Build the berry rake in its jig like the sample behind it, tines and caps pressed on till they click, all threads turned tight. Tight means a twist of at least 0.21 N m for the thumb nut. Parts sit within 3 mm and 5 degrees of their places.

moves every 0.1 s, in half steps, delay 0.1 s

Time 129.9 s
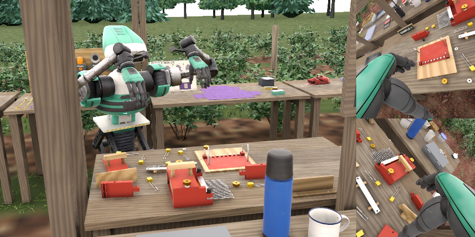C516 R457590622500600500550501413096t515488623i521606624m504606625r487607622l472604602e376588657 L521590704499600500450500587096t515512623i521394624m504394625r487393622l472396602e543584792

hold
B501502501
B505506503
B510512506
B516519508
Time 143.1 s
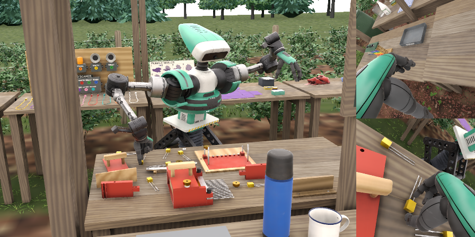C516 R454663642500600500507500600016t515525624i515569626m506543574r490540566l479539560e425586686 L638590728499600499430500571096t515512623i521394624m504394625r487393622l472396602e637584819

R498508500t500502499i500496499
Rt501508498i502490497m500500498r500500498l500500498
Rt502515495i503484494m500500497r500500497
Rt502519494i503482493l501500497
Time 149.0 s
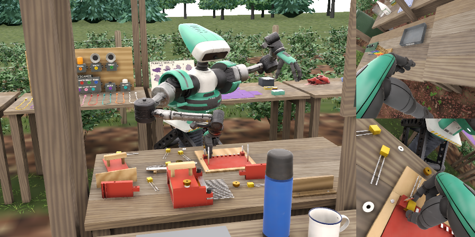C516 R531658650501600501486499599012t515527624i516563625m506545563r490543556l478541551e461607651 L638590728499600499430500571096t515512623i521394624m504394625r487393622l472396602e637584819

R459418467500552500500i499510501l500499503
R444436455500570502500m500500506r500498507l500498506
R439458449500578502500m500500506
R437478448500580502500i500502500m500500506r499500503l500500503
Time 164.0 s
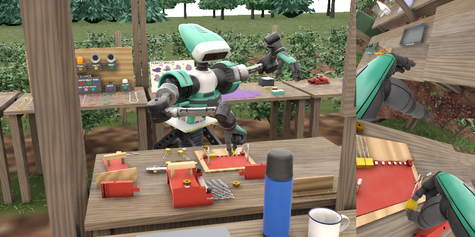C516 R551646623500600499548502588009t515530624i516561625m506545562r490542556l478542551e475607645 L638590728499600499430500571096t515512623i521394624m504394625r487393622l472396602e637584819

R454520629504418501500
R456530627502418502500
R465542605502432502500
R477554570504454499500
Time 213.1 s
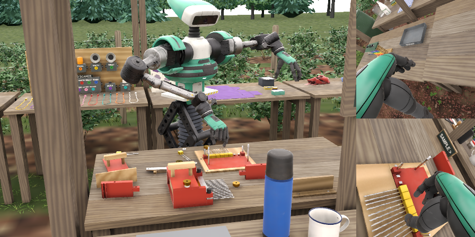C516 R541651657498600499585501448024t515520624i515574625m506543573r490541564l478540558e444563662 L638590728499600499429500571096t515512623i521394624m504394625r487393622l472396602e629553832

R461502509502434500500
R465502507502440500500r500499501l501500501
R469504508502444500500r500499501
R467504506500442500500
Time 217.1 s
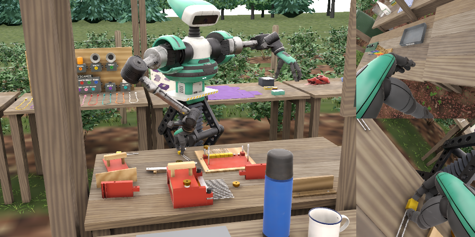C516 R498665669500600500456500590007t515531623i516562625m506544566r490540559l479540553e450564659 L638590728499600499429500571096t515512623i521394624m504394625r487393622l472396602e629552832

R510470497500518500500m500500497r500501498l500501498
R523458493500536500500
R535460491500558500500
R545472490500572500500m500501499r499501499l500501499
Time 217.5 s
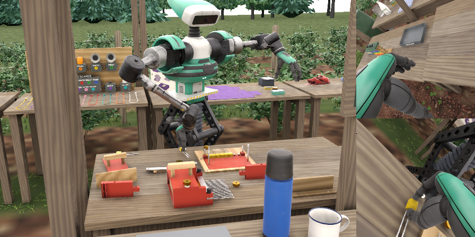C516 R503658668500600499478501598007t515531623i516562625m506544563r490541557l478541552e447563661 L638590728499600499429500571096t515512623i521394624m504394625r487393622l472396602e629552832

R549482488500578500500
R549488488502578498500
R549490488502578498500r500502499
R547492490500578498500
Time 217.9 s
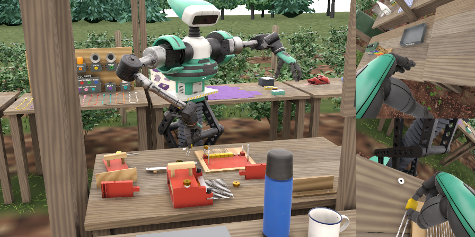C516 R512655665500600500531500595008t515531623i516562625m506545563r490542556l478542551e443562663 L638590728499600499429500571096t515512623i521394624m504394625r487393622l472396602e629552832

R549494490500578498500
R549494490500580498500
R549494490500580498500
R547494490500580498500
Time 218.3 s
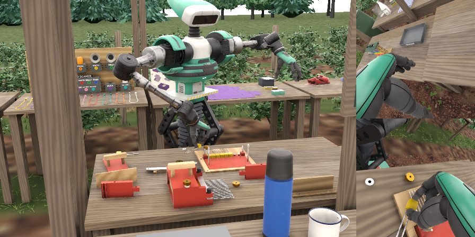C516 R522654663500600500576500565008t515531623i516562625m506545563r490543556l478542551e439561666 L638590728499600499429500571096t515512623i521394624m504394625r487393622l472396602e629552832

R549494488500578500500
R545494490500574500500
R541494493500564498500
R535496493500558498500
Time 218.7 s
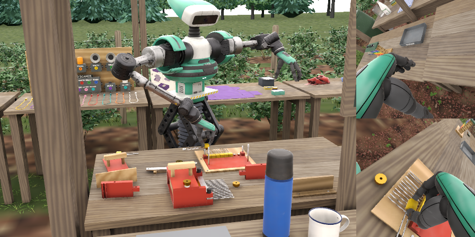C516 R531653661499600500598500520008t515531623i516562625m506545563r490543556l478542551e438561667 L638590728499600499429500571096t515512623i521394624m504394625r487393622l472396602e629552831

R535496493500554498500
R533496494500554500500
R533496494500552500500
R537496491500558500500
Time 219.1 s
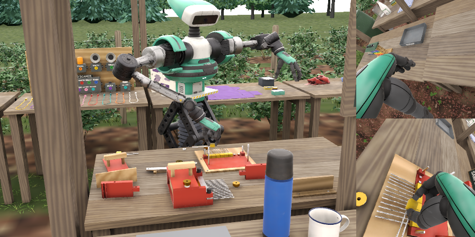C516 R537653659500600501599501484008t515531623i516562625m506545563r490543556l478542551e441562665 L638590728499600499429500571096t515512623i521394624m504394625r487393622l472396602e629552831

R543494488500568498500
R547492488500576498500
R549492488500580498500
R551494487500580500500
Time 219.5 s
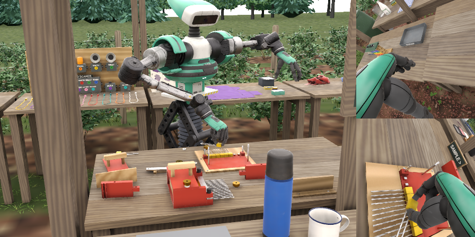C516 R546652657501600501580500440008t515531623i516562625m506545563r490543556l478542551e450567660 L638590728500600499429500571096t515512623i521394624m504394625r487393622l472396602e629552831

R551498487500580500500e595538468
R551504487500580500500e603538473
R549510488500578502500t503517494e609542482
R541520491500568502500e598542492
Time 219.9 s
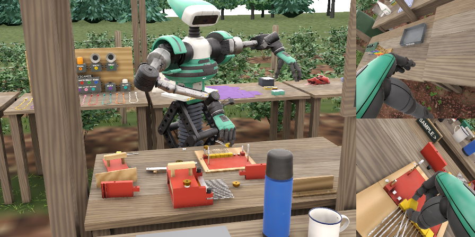C516 R556652654501600501537500407008t515531623i516562625m506545563r490543556l478542551e469575655 L638590728500600499429500571096t515512623i521394624m504394625r487393622l472396602e629552831

R530534494500550502500e577538500
R516534498500530502500
R506518499
hold
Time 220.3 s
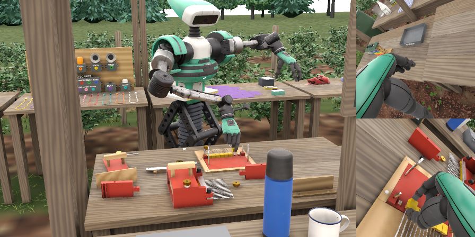C516 R561658654501600501514501401008t516531623i516562625m506545563r490543556l478542551e480580655 L638590728499600499429500571096t515512623i521394624m504394625r487393622l472396602e629552831

hold
hold
R502502500499498504500
R504504499497496508500
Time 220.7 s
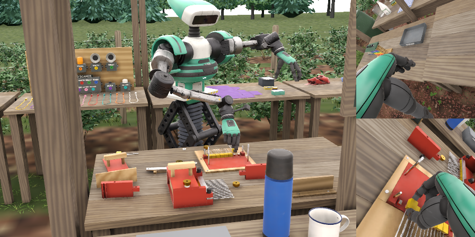C516 R561658654500600500514500401008t516531623i516562625m506545563r490543556l478542551e480580655 L638590728499600499429500571096t515512623i521394624m504394625r487393622l472396602e629552832

R502508500497496508500
R500512498
R498514500
R498512500
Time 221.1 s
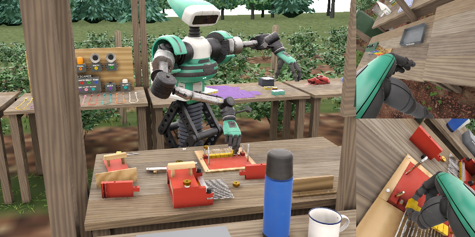C516 R561660653496600499516500401008t516531623i516562625m506545563r490543556l478542551e482581655 L638590728499600499429500571096t515512623i521394624m504394625r487393622l472396602e629552832

R498508500
R500506500
R500504500
hold
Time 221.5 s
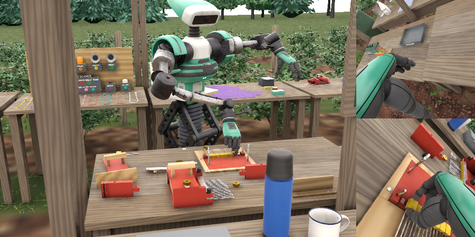C516 R561662653496600499516500401008t516531623i516562625m506545563r490543556l478542551e482582656 L638590728499600499429500571096t515512623i521394624m504394625r487393622l472396602e629552832

hold
hold
R500506500
R500514500
R500518500
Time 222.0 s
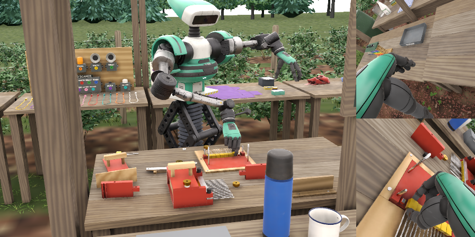C516 R561662653496600499516500401008t516531623i516562625m506545563r490543556l478542551e483583656 L638590728499600499429500571096t515512623i521394624m504394625r487393622l472396602e629552832

R498518500
R498520500
R498522500
Rt502516495i503482494
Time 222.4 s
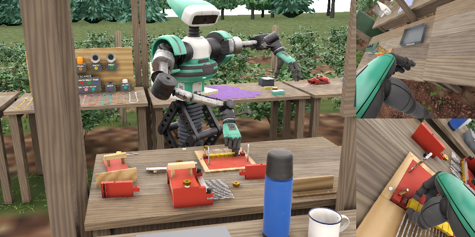C516 R561663654497600499516499401007t515531623i515562625m507545563r490543556l478542551e483583656 L638590729500600499429500571096t515512623i521394624m504394625r487393622l472396602e629552832

hold
hold
R496524499
R496526499
R496528499
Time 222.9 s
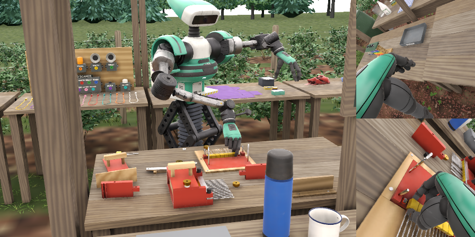C516 R561663654497600499516500401008t514531623i516563625m507545563r490543556l478542551e483583656 L638590729500600499429500571096t515512623i521394624m504394625r487393622l472396602e629552832

hold
R496528499
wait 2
R498514498t501508498i501491497
R500500498500500500500t500500501i500499500
R500494500t499499500i500501500
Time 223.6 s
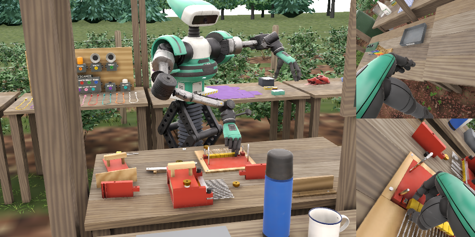C516 R561663654496600500516500401008t514531623i515563625m507545563r490543556l478542551e483583656 L638590729500600499429500571096t515512623i521394624m504394625r487393622l472396602e629552832

R500486500t499499500i500502500e499490496
R500468500t500499499i500502500e497482492
R500450500t500498499i500503500e493478493
R500444502t501494500i500507500m500499504r500498504l500499503e489478493
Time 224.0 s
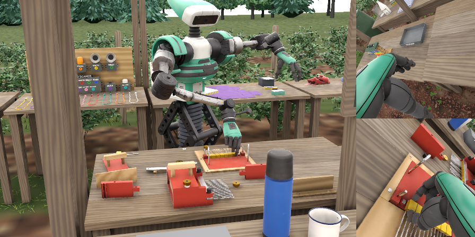C516 R561657653497600499515500401012t513528623i515566625m507545563r490543556l478542551e482580655 L638590728499600499429500571096t515512623i521394624m504394625r487393622l472396602e629553831

R500448500t501493501i500507500m500498507r500499503e491480495
R500468500t501494502m500499509r500498507l501498506e496488497
Rr500500504l500499503
Rm500501504r500500504l500500503
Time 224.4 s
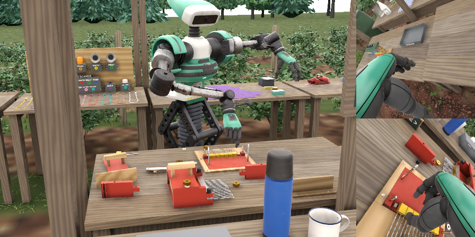C516 R561650654497600499515500401021t514521624i515572625m507543571r490541561l478540555e481578654 L638590728499600499429500571096t515512623i521394624m504394625r487393622l472396602e629552832

R500500500i500501500r500500502l500500502
Rm500500502r500500502
R500488500
R500466500r500499501l501500501
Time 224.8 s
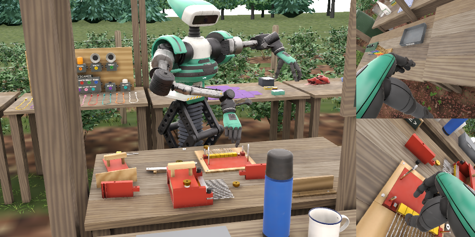C516 R561650654496600499515500401023t514521624i515573625m507543574r490541564l478540558e481577654 L638590728499600499429500571096t515512623i521394624m504394625r487393622l472396602e629552832

R500436500r500499501
R500408498
R498392500r500499501l500499501e491458491
R498388500e493456491
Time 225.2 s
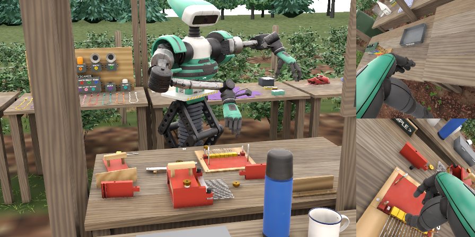C516 R561633653497600499515500401023t514521624i515574625m507543574r490540565l479540559e478572653 L638590728499600499429500571096t515512623i521394624m504394625r487393622l472396602e629552832

R500400500r500500501e497462492
R500422500e499472496
R500450500
R500476500
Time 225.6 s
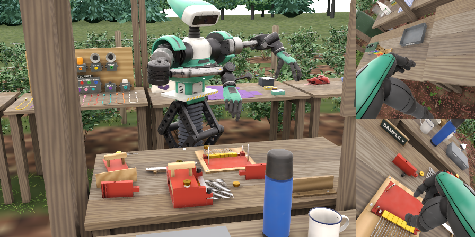C516 R561617653497600499516500401023t514521624i515574625m507543574r490540566l478539560e478566652 L638589728499600499429500571096t515512623i521394624m504394625r487393622l472396602e629552832

hold
hold
R474508489500512500500t501499500i500501500
R443518477500524500500
R407530466500538498500
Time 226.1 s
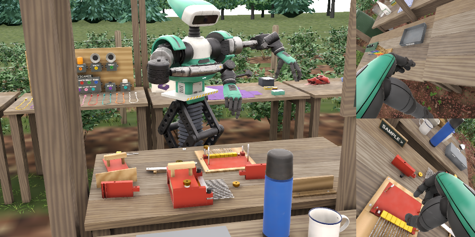C516 R556618652497600500508500400024t515520624i515574625m507543574r490540566l478539560e474566652 L638590728499600499429500571096t515512623i521394624m504394625r487393622l472396602e629552832

R386536458498548498500t500499500
R374540458498554498500
R370540460498554500500
R369540468500554500500
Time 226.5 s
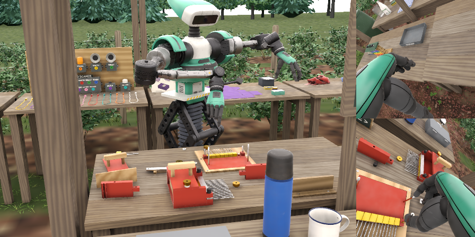C516 R536625644498600499478499402025t515519624i515574625m507543574r490540566l478539560e457566657 L638590728499600499429500571096t515512623i521394624m504394625r487393622l472396602e629552832

R368540477500554500500
R367540487500552500500
R364540493500552500500
R363538503500550500500
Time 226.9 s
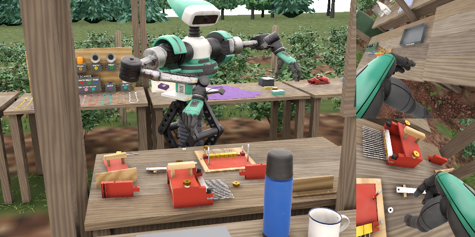C516 R509633640499600500445499417025t515519624i515574625m507543574r490540566l478539560e440561665 L638590728499600499429500571096t515512623i521394624m504394625r487393622l472396602e629552832

R364536511500550500500
R368534523500546500500e437464558
R369534531500544500500e442468564
R370532543500542500500e448464567
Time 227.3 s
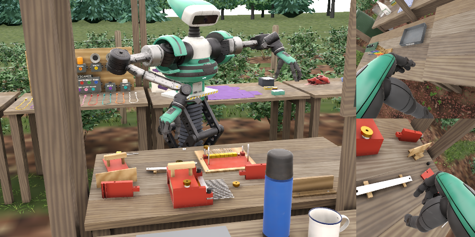C516 R482640643499600500420499440025t515519624i515574625m507543574r490540566l478539560e427554677 L638590728499600499429500571096t515512623i521394624m504394625r487393622l472396602e629553831

R371528549500542500500e456454566
R374532556500540500500e462454565
R377530560500538500500e468458567
R379532564500536500500
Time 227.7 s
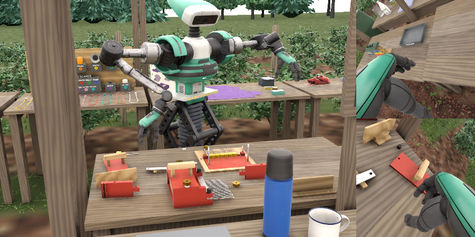C516 R454647655500600499405500468025t515519624i515574625m507543574r490540566l478539560e419545691 L638590728499600499429500571096t515512623i521394624m504394625r487393622l472396602e629552832

R381534566502534500500
R386540567502532500500
R393546564502530500500
R418550549500524502500e495502509
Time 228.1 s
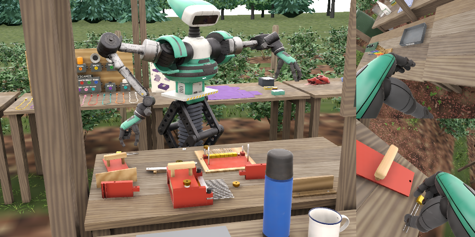C516 R433654667500600500401500487025t515519624i515574625m507543574r490540566l478539560e417538699 L638590728499600499429500571096t515512623i521394624m504394625r487393622l472396602e629552831

R447548529500516502500
R477532513
R493512505
R500500500500500500500
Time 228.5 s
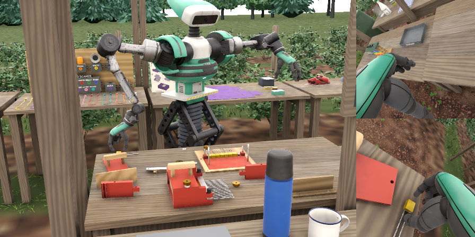C516 R424662673500600500400500497025t515519624i515574625m507543574r490540566l478539560e417541698 L638590728499600499429500571096t515512623i521394624m504394625r487393622l472396602e629552832

hold
hold
R500504500t500506500i500496500
R500510498t500512500i500490500
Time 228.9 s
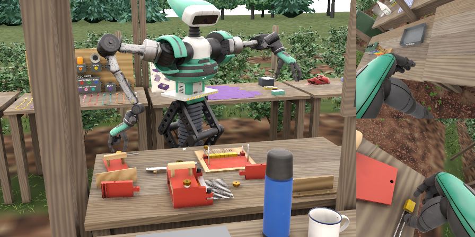C516 R424662673500600500400500497025t515519624i515574625m507543574r490540566l478539560e417541698 L638590728499600499429500571096t515512623i521394624m504394625r487393622l472396602e629552832

R500514498t500512500i500489500
R502512500t500510500i500489500
Rt500503499i500498499
Rt501509497i502492497m500500498r500500498l501501498
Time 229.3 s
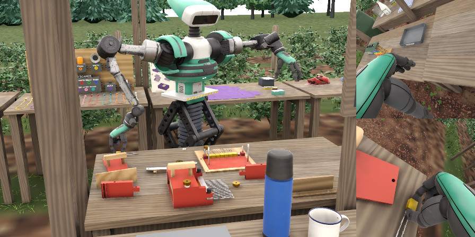C516 R424664673500600500400500497008t515531625i515565626m507543574r490540566l478539560e417542696 L638590728499600499429500571096t515512623i521394624m504394625r487393622l472396602e629552831

R500502500t502516494i503484494m500500497r500500497
Rt502518494i503482494l501500497
Rm500500497r500500497l501500497
Rm500500497r500500497
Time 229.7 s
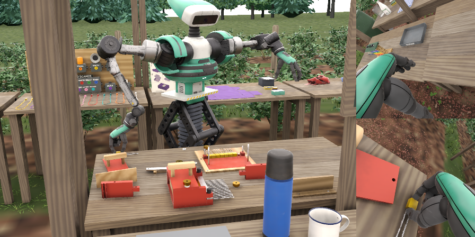C516 R424664673500600500400500497007t515532624i516564624m507543571r490540563l479539556e417542696 L638590728499600499429500571096t515512623i521394624m504394625r487393622l472396602e629552832

Rm500500497r500500497l500500498
Rm500500497r500500497l500500498
hold
Rm500500497r500501497l500501498
hold
R506488497500498500500m500500497l500501498
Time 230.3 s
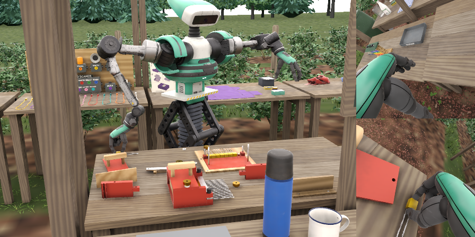C516 R424664673500600500400500497007t515532624i516564624m507544566r490540558l479540553e417542696 L638590728499600499429500571096t515512623i521394624m504394625r487393622l472396602e629552831

R517464492500494500500r499501498
R544450480500488500500
R578450464500476500500m500501499l500501499
R607462450500468500500m500501499r500502499
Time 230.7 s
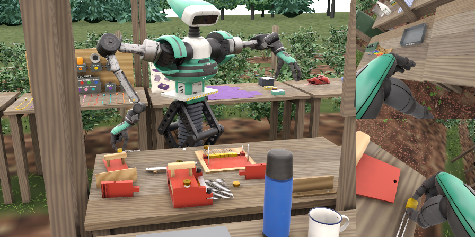C516 R429657670500600500400500491007t515532624i516564624m507544564r490541557l478541551e417540698 L638590728500600499429500571096t515512623i521394624m504394625r487393622l472396602e629552831

R620476444500462500500
R626484446500462500500e522548439
R627486449500460500500e528552436
R629486455498460500500e532550433
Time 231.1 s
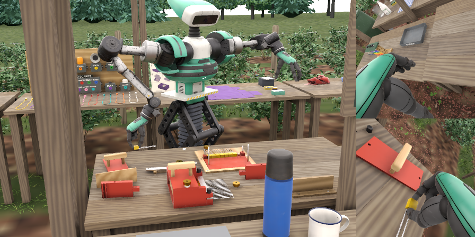C516 R456652658499600500407500463007t515532624i516564624m507544563r490543556l478542551e421548687 L638590728499600500429500571096t515512623i521394624m504394625r487393622l472396602e629553831

R630486463498458498500
R631486471500456498500
R634484477500456500500
R635484483500454500500
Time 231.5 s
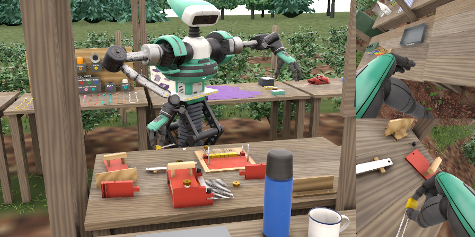C516 R479650652500600500420500440007t515532624i516564624m507544563r490543556l478542551e431557673 L638590728500600499429500571096t515512623i521394624m504394625r487393622l472396602e629552831

R636484489500454500500
R634482493500454498500
R633482497500454498500
R633484501500452498500
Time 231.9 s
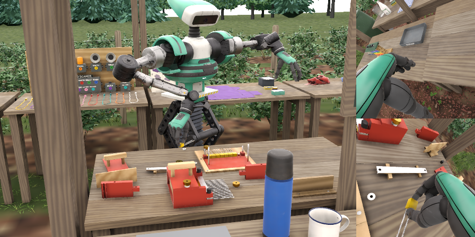C516 R506646650500600500442500418007t515532624i516564624m507544563r490543556l478542551e446566662 L638590728500600499429500571096t515512623i521394624m504394625r487393622l472396602e629552831

R634484505500452498500e588524461
R634482509500452500500
R634482511500452500500t503517494
R633488515500450498500
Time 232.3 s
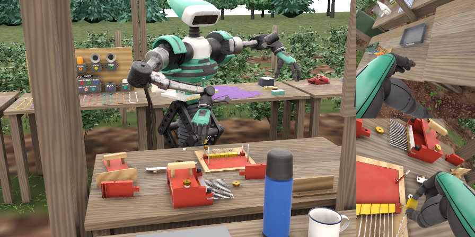C516 R533643651499600501472500404007t515532624i516564624m507544563r490543556l478542551e464571655 L638590728500600499429500571096t515512623i521394624m504394625r487393622l472396602e629552831

R633494517500450498500
R623518518500454498500e588516491
R607550517500462498500e583524499
R572572511500474498500e559530507
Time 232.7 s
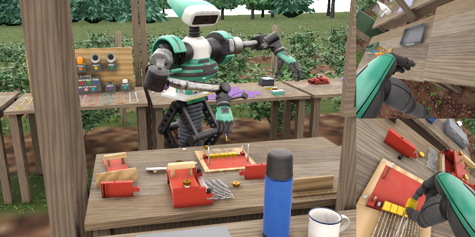C516 R561646654499600500508500400007t516532624i516564625m507544563r490543556l478542551e482574653 L638590728500600499429500571096t515512623i521394624m504394625r487393622l472396602e629553831

R533576506500486498500e534530510
R506558499
R496532499
hold
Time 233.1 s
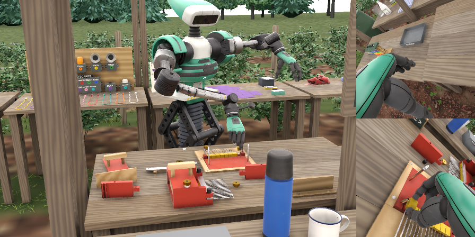C516 R566658654500600500514500401007t517532624i516564625m507544563r490543556l478542551e486579655 L638590728499600499429500571096t515512623i521394624m504394625r487393622l472396602e629552831

hold
hold
R500500500498498502500
R500502500499496506500
